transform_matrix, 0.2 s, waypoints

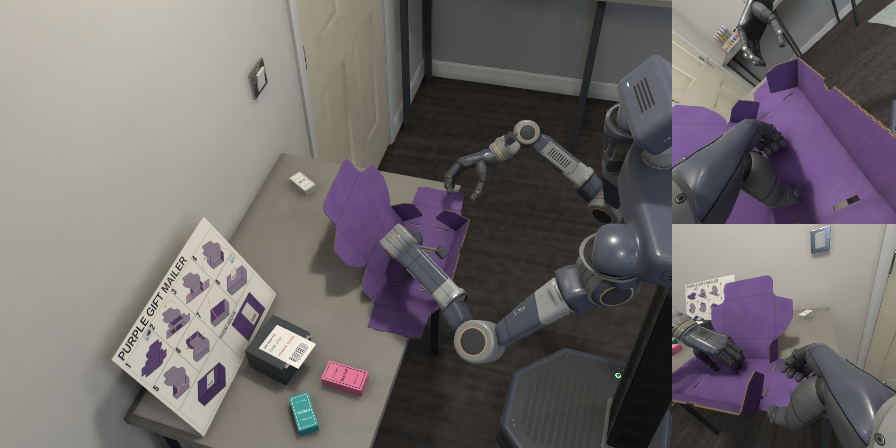R 464 -176 958, 11 74 -67, 99 -6 10, 50, tips 15 14 124, 21 80 125, 4 79 126, -12 79 121, -27 81 110. L 541 43 888, 6 1 -100, -7 100 1, 60, tips 15 -9 125, 21 -84 125, 4 -84 125, -12 -85 122, -27 -83 111. Base. Camera 172 1191 2377, 30 -60 -74, -93 -35 -9
right matrix: -0.032 0.994 0.107 0.464 0.672 -0.058 0.738 -0.176 0.740 0.095 -0.666 0.958; gripper: 0.050; thumb: 0.015 0.014 0.124; index: 0.021 0.080 0.125; middle: 0.004 0.079 0.126; ring: -0.012 0.079 0.121; little: -0.027 0.081 0.110
left matrix: -0.996 -0.066 0.059 0.541 -0.066 0.998 0.014 0.043 -0.060 0.010 -0.998 0.888; gripper: 0.060; thumb: 0.015 -0.009 0.125; index: 0.021 -0.084 0.125; middle: 0.004 -0.084 0.125; ring: -0.012 -0.085 0.122; little: -0.027 -0.083 0.111
base: 0.000 0.000 0.000

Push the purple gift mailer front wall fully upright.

right matrix: -0.031 0.994 0.106 0.465 0.669 -0.058 0.741 -0.176 0.743 0.094 -0.663 0.956; gripper: 0.096; thumb: 0.015 -0.024 0.116; index: 0.021 0.116 0.116; middle: 0.004 0.111 0.119; ring: -0.013 0.104 0.118; little: -0.029 0.097 0.105
left matrix: -0.996 -0.064 0.054 0.541 -0.062 0.997 0.054 0.045 -0.057 0.050 -0.997 0.874; gripper: 0.063; thumb: 0.015 -0.009 0.124; index: 0.023 -0.089 0.126; middle: 0.004 -0.085 0.125; ring: -0.013 -0.085 0.122; little: -0.028 -0.087 0.110
